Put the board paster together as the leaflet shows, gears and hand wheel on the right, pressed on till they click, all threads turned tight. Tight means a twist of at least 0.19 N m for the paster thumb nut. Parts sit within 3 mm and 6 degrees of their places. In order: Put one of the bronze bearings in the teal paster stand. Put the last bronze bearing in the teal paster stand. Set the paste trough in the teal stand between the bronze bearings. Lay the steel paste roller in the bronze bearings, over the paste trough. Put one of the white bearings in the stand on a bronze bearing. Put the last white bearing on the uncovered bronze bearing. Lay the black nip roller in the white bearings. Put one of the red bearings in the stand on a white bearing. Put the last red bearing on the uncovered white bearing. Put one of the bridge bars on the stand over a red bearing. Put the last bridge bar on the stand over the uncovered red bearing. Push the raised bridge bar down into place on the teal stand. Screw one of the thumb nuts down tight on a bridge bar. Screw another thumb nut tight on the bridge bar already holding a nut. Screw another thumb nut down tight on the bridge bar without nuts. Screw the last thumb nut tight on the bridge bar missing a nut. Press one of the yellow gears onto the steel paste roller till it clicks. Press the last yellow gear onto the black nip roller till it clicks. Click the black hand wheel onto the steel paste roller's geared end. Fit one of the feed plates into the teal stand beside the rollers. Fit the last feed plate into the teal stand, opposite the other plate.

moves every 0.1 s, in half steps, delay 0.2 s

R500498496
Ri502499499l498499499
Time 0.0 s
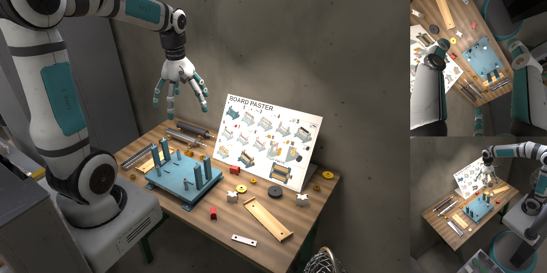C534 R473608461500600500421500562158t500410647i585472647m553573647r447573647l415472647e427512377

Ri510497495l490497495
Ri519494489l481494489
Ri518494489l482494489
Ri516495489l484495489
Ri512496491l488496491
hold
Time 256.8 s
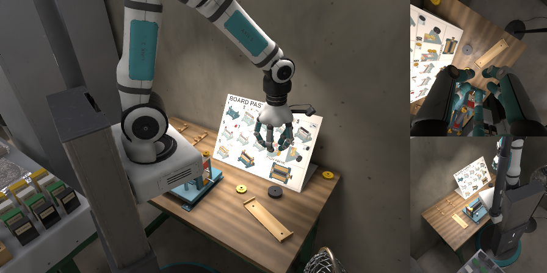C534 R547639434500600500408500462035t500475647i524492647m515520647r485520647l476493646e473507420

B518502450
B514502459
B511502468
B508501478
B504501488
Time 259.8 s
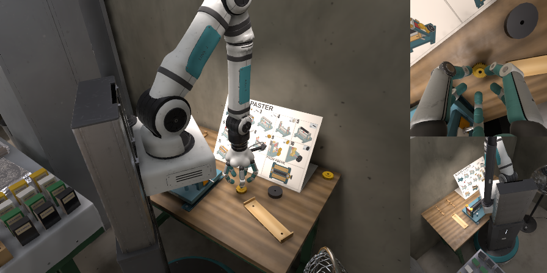C534 R517695461500600500444500417050t500467647i531490647m520527647r480526647l468490646e514531458

R502518496
R505536494
R503544494
R502544496
R500536496
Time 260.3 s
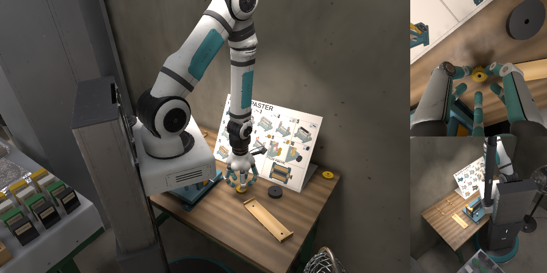C534 R518702460500600500444500417050t500467647i531490647m520527647r480526647l468490646e519537460

R498522498
R498508498
hold
Ri501500500
hold
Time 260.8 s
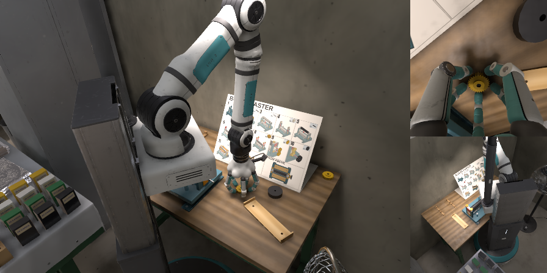C534 R518707460500600500444500417050t500467647i531490647m520527647r480526647l468490646e523543463

Rt500502500i498501500m499498500r501499500l501500500
Rt500505500i495502500m497496500r503496500l504501500
R498500498500502500500t500505500m497496500
Rt500505500i495502500m497496500r503496500l504502500
Rt500505500i495502500m497496500r503496500l504502500
Rt500505500i495502500m497496500r503496500l504501500
Rt500501500i499500500m497495500r501500500l505501500
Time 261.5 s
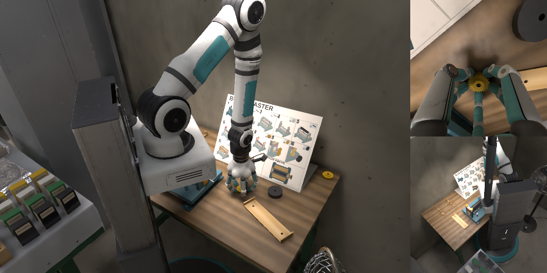C534 R518707460500600500443500418040t500473647i526492647m516522647r483523647l472491647e523543463

Rt500502499i498500499m499498499r502498499l501500500
R498500500500498500500t500508496i489503495m494492495r507491495l508503496
R500500500t500515493i481506490m489485490r512484490l516505491
R500496498500500500500t500518491i476508487m485480487r515480487l522507488
R501476494500500502500
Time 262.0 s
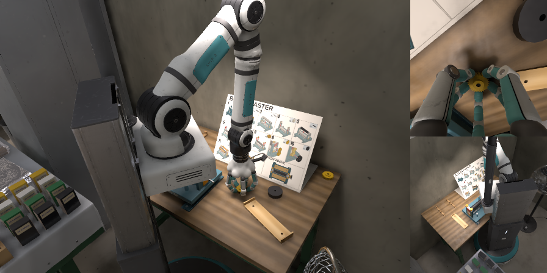C534 R518707460500600500444500417035t500475647i524492647m515520647r485521647l475492646e522543463

R499458492498496504500m486481488r513480488l520507489
R499466488495494507500
R502486486495494509500m487481488
hold
hold
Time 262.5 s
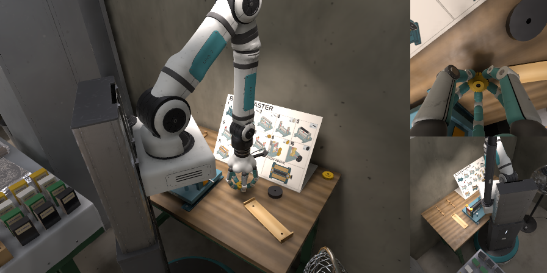C534 R519701459496600497447496416034t500476647i524493646m514520646r485521646l476492646e519537459

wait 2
R498498498
hold
R498498498
hold
Ri477506488r514481488l520509489
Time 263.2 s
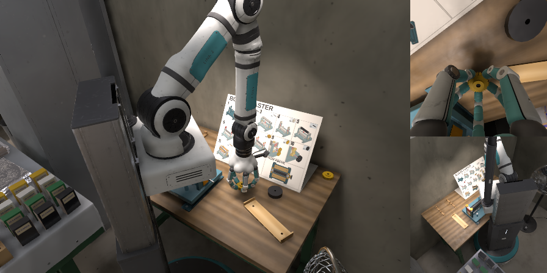C534 R519701458495600496447494415034t500476647i524493646m514520646r485521646l476492646e520537459

R498496498
R498478498
R498458498
R499442492499496508500
R496430481497488522500
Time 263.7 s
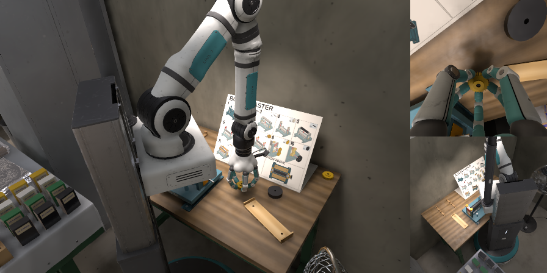C534 R519698458495600496447494415034t500476647i523492647m515520646r485521646l476492646e517532456

R493434473500480534500
R491470471505474547500
R491502471510472553500
R491512473520470555500
R486510478534472554500
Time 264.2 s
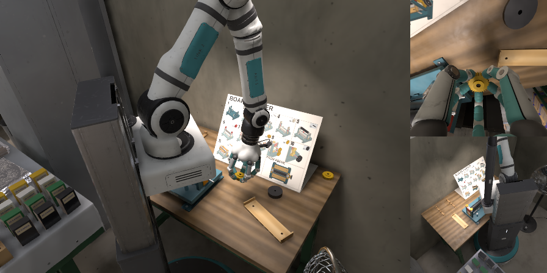C534 R516685453467594494466482408034t500476647i523492647m515520646r485521646l476492646e519529445

R482506482546474554500m487481488r512480488l520508489
R482504482559478547500
R484506484570482542500
R482508484579486533500
R478510483586492524500
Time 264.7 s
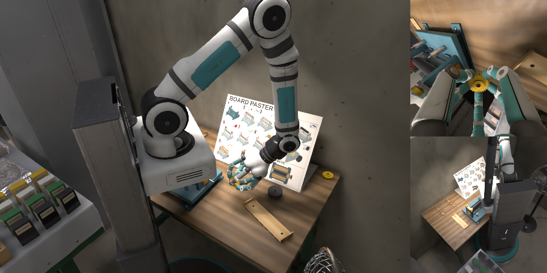C534 R511686448426565515493514401034t500476647i523492647m515520646r485521646l476492646e539549433

R474512483593500515500
R472514483596508509500
R467514490586514502500
R462514500573516494500
R461510510547510495500
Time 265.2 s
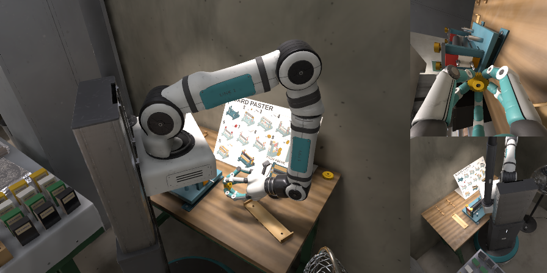C534 R505689445417522552487583445034t500476647i523492647m515520646r485521646l476492646e551576411

R466504518520504502500
R476500517506500505500
R487500509502500502500
R494500501
hold
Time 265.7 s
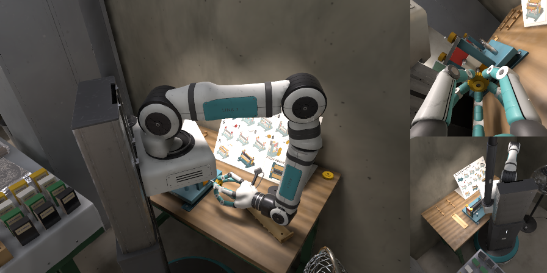C534 R497690448421504562484595473034t500476647i523492647m515520646r485521646l476492646e552586409

R498498500
hold
hold
R491498505502502500500
R483498510504504502500
R481500512504502504500
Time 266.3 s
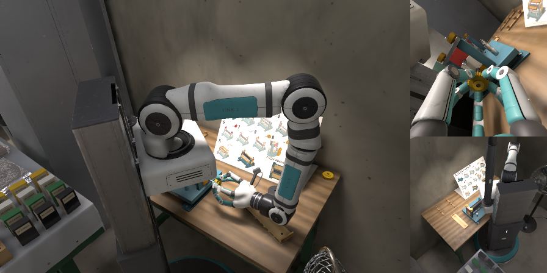C534 R497690449421504562484595473034t500476647i523492647m515520646r485521646l476492646e552586409

R484500512
R489500507502500502500
hold
R498498500
hold
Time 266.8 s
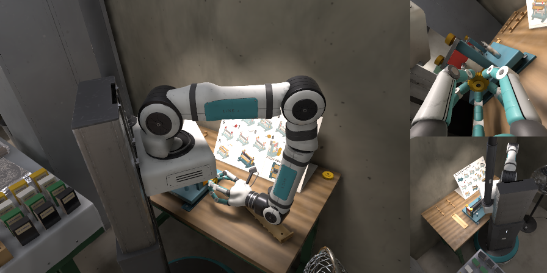C534 R493690452422500563481595476034t500476647i523492647m515520646r485521646l476492646e552589411

hold
hold
R494500503
R487500509502502502500
R485500510
R487500509502500502500
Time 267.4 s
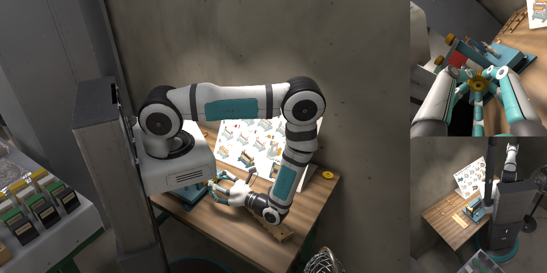C534 R492690452422500563481595476034t500476647i523492647m515520646r485521646l476492646e552589412

R491498505
hold
R498498498
hold
R496498500t500520490i474508485m486478486r513477486l524508486
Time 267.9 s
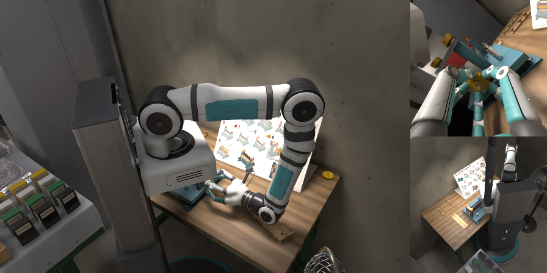C534 R490690454423498563479595477034t500476647i523492647m515520646r485521646l476492646e552591413

R492498503t500522488i472509482m484476483r515475484l526509484
R487498509i471509482r515474483l527509483
R485500510m484475483l527510483
R485500510r516474483
R485498510
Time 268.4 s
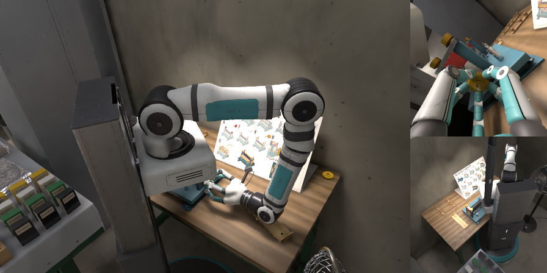C534 R489690455423498563479595477034t500476646i523493646m514520646r485521646l476492646e553591414

R481498512
hold
Rm483476482r518476482l527509484
hold
hold
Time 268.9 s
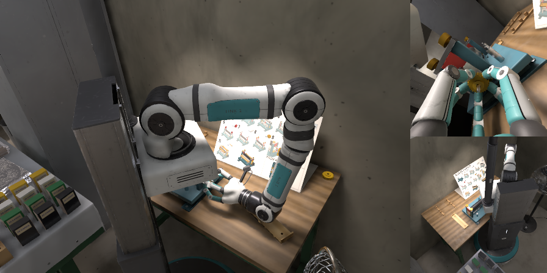C534 R488690456423498563479595477033t500476646i523493646m514520646r485520646l476491645e553591416

R489498505
R498498498
R503498494
R509498491
hold
R505498494
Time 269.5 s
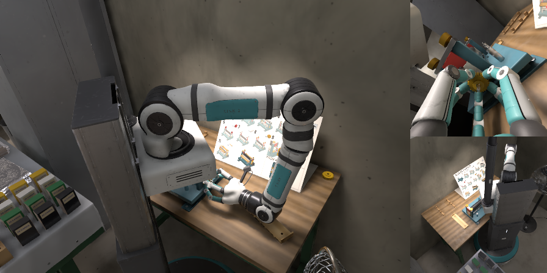C534 R488690455423498563479595477034t500476647i524493646m514520646r485520646l476492646e552591415

hold
R502498496
hold
R498498500
R492498503
R492498503
hold
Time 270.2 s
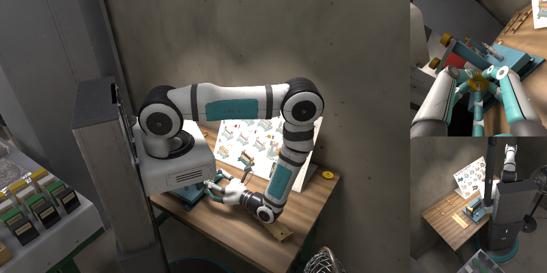C534 R489690455423498563479595477034t500476647i524493646m514520646r485521646l476492646e552591414

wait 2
Rt500511495i484505492m490487493r509487493l514505493
Rt500499500i499500500m500499500r500499500l501500500
Ri501500500m501500500r500501500l499500500
R500498498
R516498486498500498500t500500499i500500499m500500499r500500499
R530496467t500499499i500500499m500500499l499499499
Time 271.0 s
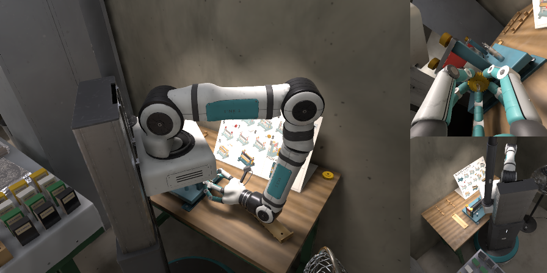C534 R488690455423498563479595477038t500474647i526493647m516522647r484522647l475491646e553591415

R521476440498500498500t500496500i503499500m501502499r498502500l497499500
R499452419i504498500m502503500
R478438415502500500500
R463438423
R461456455502498502500t500499500
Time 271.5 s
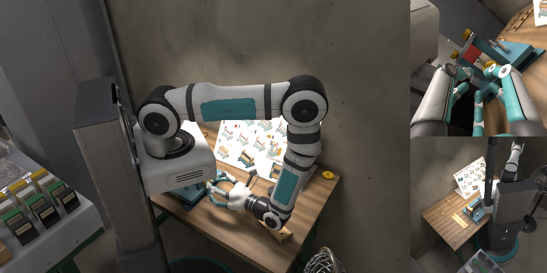C534 R491683441423500564480595476043t500471647i528492647m517524646r483524646l472491646e550584401

R467478488l499500501
R479492504
R489496505
hold
hold
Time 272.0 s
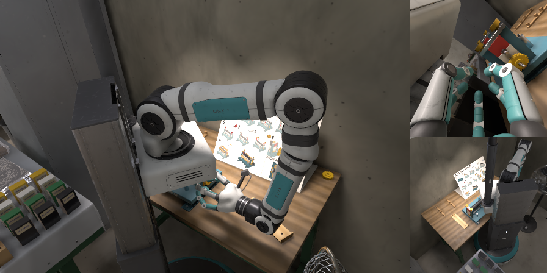C534 R484675434423498563479595477045t500469647i529491646m518524646r482525646l471490647e545575389

hold
R518500484498500498500t500496500i503498500m502503500r498503500l497499500
R544500469497500492500t500493500i506497500m505506500r496506500l493498500
R573502458494496479500t500490500i509497500m506508500r494508500l490497500
R596506457494492465500t500490500i511497500m507509500r493509500l489497500
R607508462497488457500t500489500i511496500m507510500r493509500l489497500
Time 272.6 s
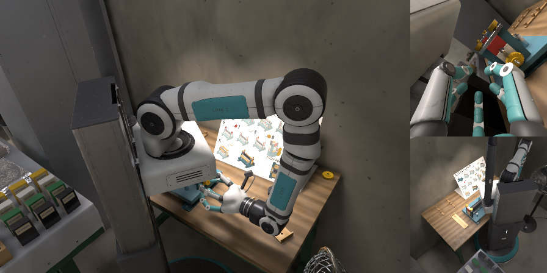C534 R488675430423501563482595476051t500466647i532490646m519527646r481527646l468490647e544573388

R612508469497482453500t500489500i511496500m507510500r493509500l489496500
R618506475498478449500t500489500i511496500m507510500r493510500l489496500
R619502482496476447500t500489500i511496500m507510500r493510500l489496500
R616494487496474447500t500489500i512496500m507510500r493510500l489496500
R616488493498472449500t500489500i512497500m507509500r493509500l489496500
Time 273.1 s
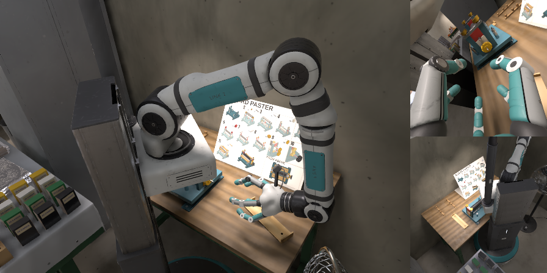C534 R519678420422536552525593473086t500449647i548484647m530541646r471541646l452484647e542558396

R617482499499470454500t500489500i511497500m507509500r493509500l489496500
R618480506501468454500t500489500i511497500m507509500r493509500l489497500
R617478514501466454500t500489500i511496500m507509500r493510500l489497499
R615478519499464456500t500489500i511496500m507509500r493510500l489497499
R611480529501460456500t500489500i511496500m506509500r493509500l489496500
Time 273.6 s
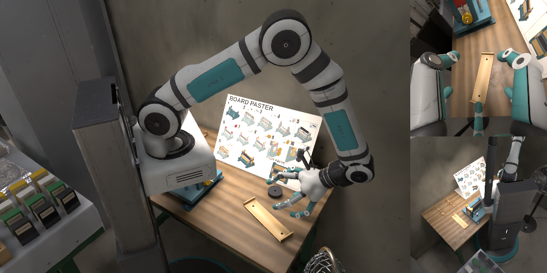C534 R556676419438573529574567489125t500429647i566479647m541556647r459556647l434478647e538545410

R610484539501456456500t500489500i511497500m506509500r494509500l489496500
R605492550501450458500t500491500i508497500m505508500r495507500l491497500
R598504562501446460500
R588520573498442462500t500499500
R575536579498438464500
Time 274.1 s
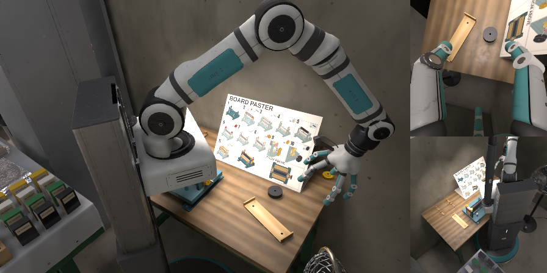C534 R588673429465593508591532527158t500412647i583473647m551571647r449571647l417473647e537544423

R561552586498436468500
R546562586497438471500
R531566576499446478500
R519564559498460484500
R508552531499478490500
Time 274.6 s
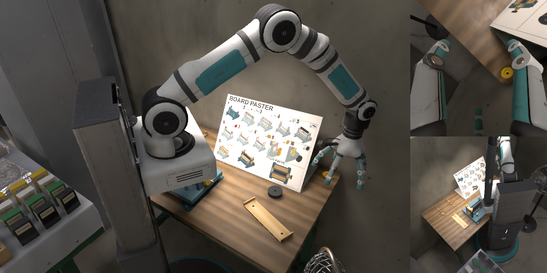C534 R607686452494600494566508575158t500412647i583473647m552572647r448571647l416473647e540553439

R499538508
R498522496
R498510496500500500500
hold
R496500498
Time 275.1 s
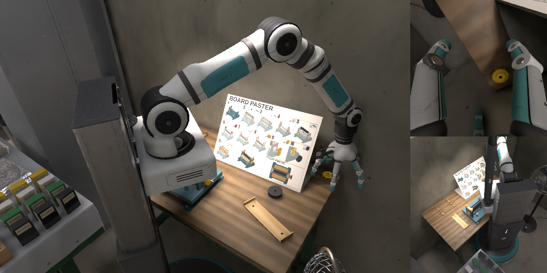C534 R610697458500600493554505584158t500412647i583473647m552572647r448571647l416473647e542559443

hold
hold
R499514494
R497530492
R497534494
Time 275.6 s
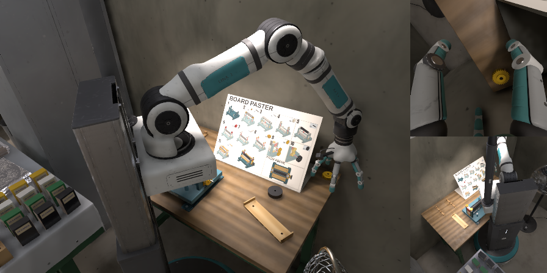C534 R609697458500600493554506584158t500412647i583473647m552572647r448571647l416473647e543560443

R497528494
R497518490
R496510483
R495502477
R493498475
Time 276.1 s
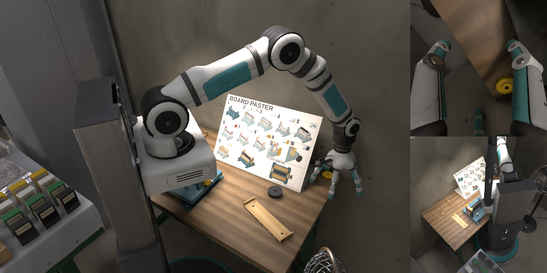C534 R609705456500600493554506584158t500412647i583473647m552572647r448571647l416473647e545565443

R494494481
R497492492
hold
hold
R498498498
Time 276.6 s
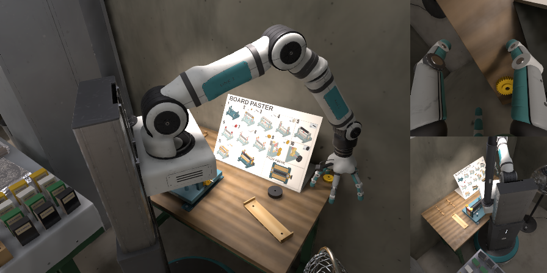C534 R608705452500600493554506584158t500412647i583473647m552572647r448571647l416473647e545563440

hold
R498496498
R498486498
R498476498
R498474498
R498480498
hold
